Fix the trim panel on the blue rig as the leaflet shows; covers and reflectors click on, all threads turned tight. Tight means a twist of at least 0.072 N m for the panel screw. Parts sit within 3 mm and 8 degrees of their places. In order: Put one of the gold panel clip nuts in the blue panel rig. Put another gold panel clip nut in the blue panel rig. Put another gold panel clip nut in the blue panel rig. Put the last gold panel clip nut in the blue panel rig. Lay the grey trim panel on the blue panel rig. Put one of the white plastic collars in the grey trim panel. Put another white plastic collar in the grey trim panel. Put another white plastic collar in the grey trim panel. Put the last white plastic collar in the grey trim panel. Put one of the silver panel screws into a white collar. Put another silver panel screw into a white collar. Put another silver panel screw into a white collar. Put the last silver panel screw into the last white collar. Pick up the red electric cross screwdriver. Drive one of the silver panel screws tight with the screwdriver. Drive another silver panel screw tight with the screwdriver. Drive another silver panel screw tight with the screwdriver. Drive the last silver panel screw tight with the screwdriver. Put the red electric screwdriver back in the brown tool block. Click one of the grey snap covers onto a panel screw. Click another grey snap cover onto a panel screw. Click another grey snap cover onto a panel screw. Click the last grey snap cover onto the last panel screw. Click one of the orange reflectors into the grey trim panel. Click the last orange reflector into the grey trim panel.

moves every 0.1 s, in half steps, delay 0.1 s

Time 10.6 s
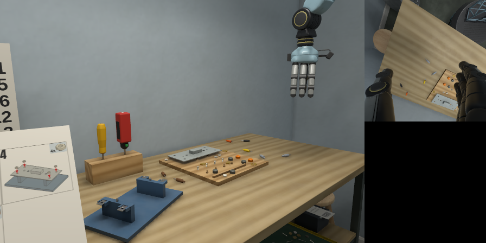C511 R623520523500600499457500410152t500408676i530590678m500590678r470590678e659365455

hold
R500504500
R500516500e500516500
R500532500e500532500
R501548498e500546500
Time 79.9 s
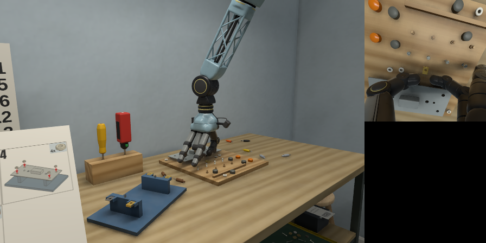C511 R522582502501600499438500422019t500477658i530620662m500520660r470625657e571415464

hold
R498506504500514500500
R497512505500526500500
R498518504500520500500
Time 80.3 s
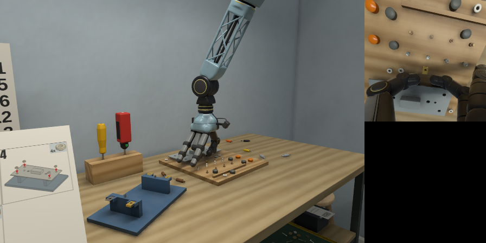C511 R521582502501600499433500426019t500477658i530620662m500520660r470625657e570415463

R501520503
R500516500
R501510498
hold
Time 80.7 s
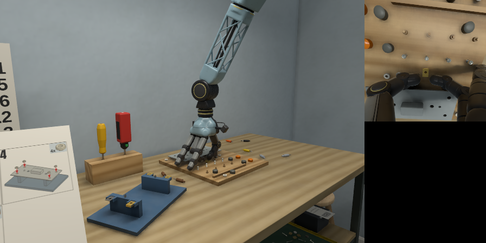C511 R521586503501600499428500430019t500477658i530620662m500520660r470625657e569419463

R501502498i500503498
Ri500503497
Ri500506495
Rt500502500i500504497m500499500
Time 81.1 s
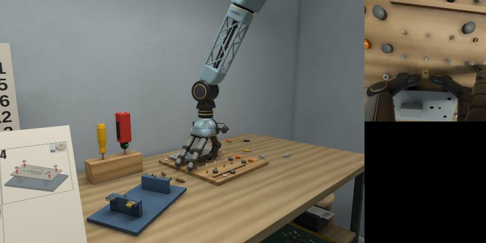C511 R521586502501600499428500430019t500477658i530622659m500520660r470625657e569419463

Rt500505500m500496500
hold
Rt500504500m500496500
Rt500503500m500496500
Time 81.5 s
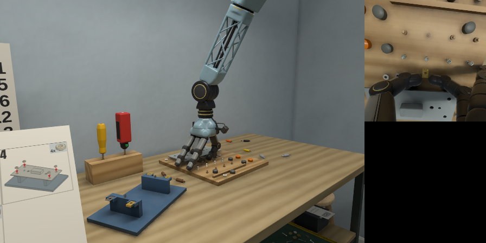C511 R521586502501600499428500430012t500481658i530624658m500516660r470625657e568419463

Rt500503500i500501499m500496500
Rt500503500m500496500
Rt500500499i500500499m500498499r500499501
Rt500500499i500497502m500497498r500496504
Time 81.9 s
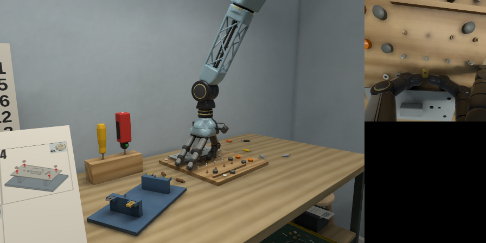C511 R521586502501600499428500430008t500483658i530623659m500514660r470625657e568419463

R500498500t500502499i500496504m500496498r500493506
R500492500i500497503r500493506
R500478500i500497502r500494504
R500460500500498500500i500497502r500496503
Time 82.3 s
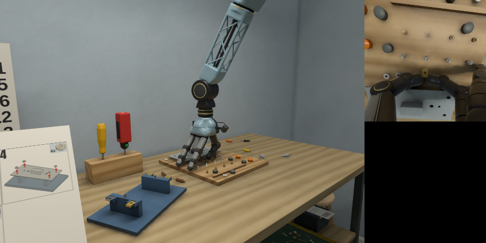C511 R521585502500600499428500430007t500483658i530617663m500513660r470618663e569419463

R498430499500490500500i500499501r500497502
R494410490500482500500r500494504
R473418458500472500500
R450444423500464500500
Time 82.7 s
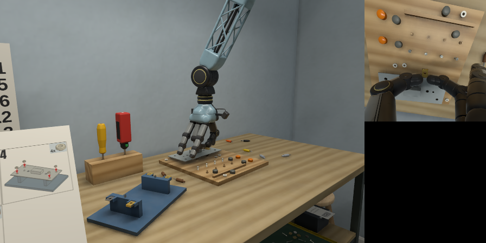C511 R520571501500600500435500424007t500483658i530614666m500513660r470612667e571407462

R433474399500456500500r500496502
R428492395499454497500
R429500393499450497500
R429500393498448499500
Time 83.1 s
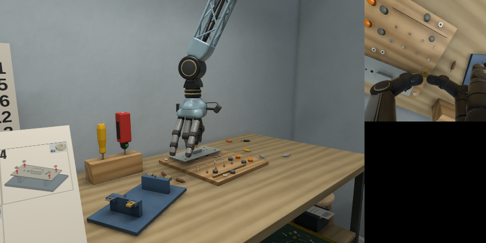C511 R507566481501600500462500408007t500483658i530614666m500513660r470607670e561397456

R430500391500444500500
R432500392500444500500
R430500391498442499500
R430500391498442499500e451504468
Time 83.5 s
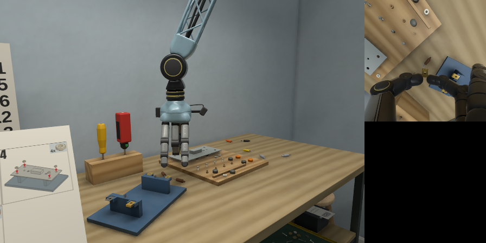C511 R492566459501600500502500400007t500483658i530614666m500513660r470606670e548395448

R430500391499440502500e450504465
R430500391499442502500e447506462
R430500391500444500500e447512462
R430500391500444500500e446514459
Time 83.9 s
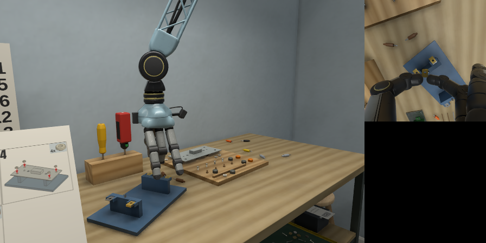C511 R478565436500600500543500410007t500483658i530614666m500513660r470606670e537396440

R431500394500446500500
R429498393500450500500
R429500393500454500500
R431502394499458502500
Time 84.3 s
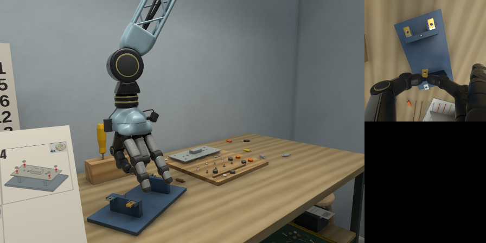C511 R463565414501600501574500433007t500483658i530614666m500513660r470606670e525399431

R438510402499462502500
R447520417500470500500
R468540447500480500500e469550476
R484554477499488502500
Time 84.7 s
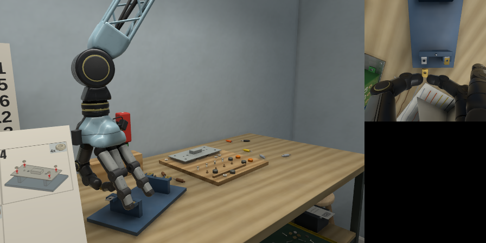C511 R451569395501600500588499453007t500483658i530614666m500513660r470606670e515405421

R500548500499494502500
R505530509
R503512508
hold
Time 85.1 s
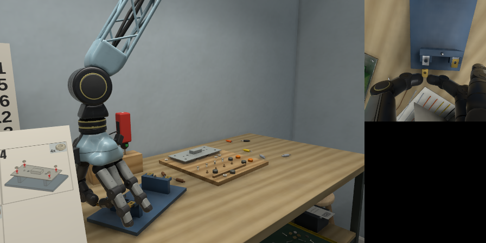C511 R450577394501600500590500457007t500483658i530614666m500513660r470606670e512413420

hold
hold
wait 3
R502500501
R503498504
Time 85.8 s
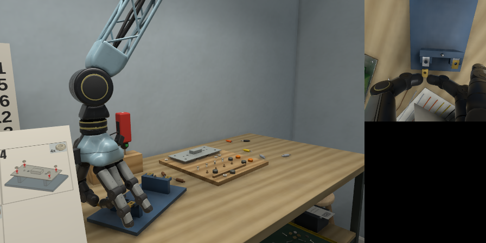C511 R450577395500600500590500457007t500483658i530614666m500513660r470606670e512414420

R504498506499500502500
R503498508
R504500506
R503500504
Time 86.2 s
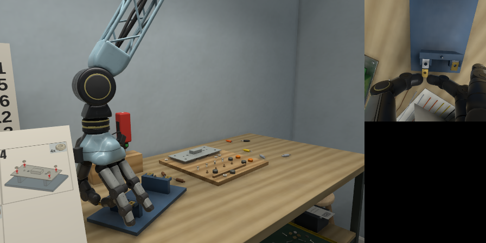C511 R451577396499600500590500457007t500483658i530614666m500513660r470606670e513413421

R503500504
R502500505
R504500506
R505500507
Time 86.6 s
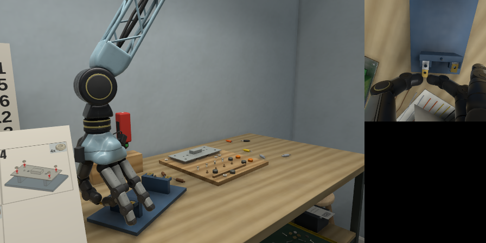C511 R451577397499600500590500457007t500483658i530614666m500513660r470606670e514413422

R505500509
R504500511
R503500508
hold
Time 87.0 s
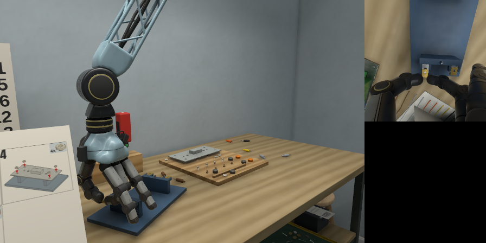C511 R452577399499600500590500457007t500483658i530614666m500513660r470606670e514413423

hold
hold
Rm500499500
Rt500499500m500499500
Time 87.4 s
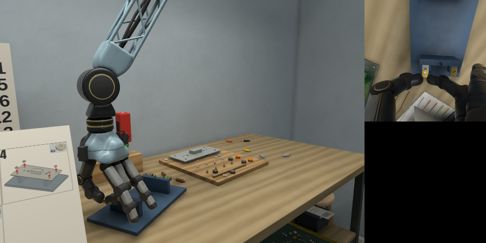C511 R452577399499600500590500457007t500483658i530614666m500513660r470606670e515413423

Rm500501500
hold
Rt500498500i500502499m500503500r500503498
Rt500497500i500506495m500504500r500510493
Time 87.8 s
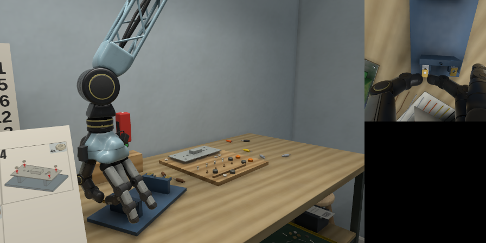C511 R452577399499600500590500457008t500482658i530615666m500514660r470606670e515413423

Ri500508494r500512492
Ri500507494r500511492
Ri500505496m500501500r500508494
Ri500503497r500506495
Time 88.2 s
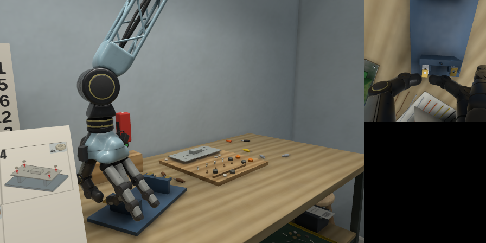C511 R452577399499600500590500457014t500480658i530621660m500517660r470619661e515413423

hold
R500500496
R497500492r500502499
R494498490
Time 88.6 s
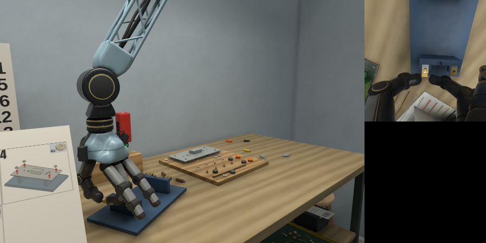C511 R452577398499600500590500457015t500480658i530624657m500518660r470624658e514413423

R490498493501500498500
R486498498
R483498503501500498500
R485500508
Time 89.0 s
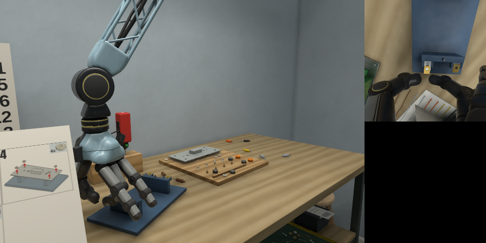C511 R450577397500600500590500457015t500480658i530624657m500518660r470625657e513414422

R491500509
R498500513
R503498512
R506500512
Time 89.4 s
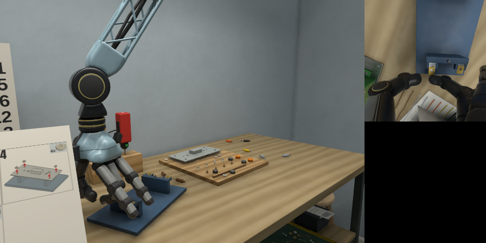C511 R448577400501600500590499457015t500480658i530624657m500518660r470625657e514415422

R504500511
R503500508
R503500508
hold
hold
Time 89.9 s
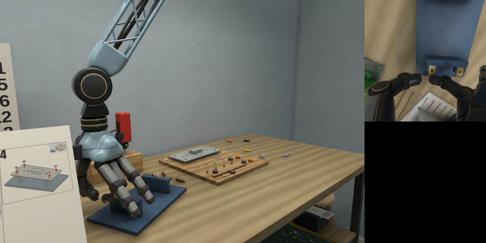C511 R449577401501600500590500457015t500480658i530624657m500518660r470625657e514415423

hold
R499480497t500497500m500504500
R500460496500502500500t500493500m500509500
R515446514500514500500t500490500m500512500
R537448542500528500500m500508500
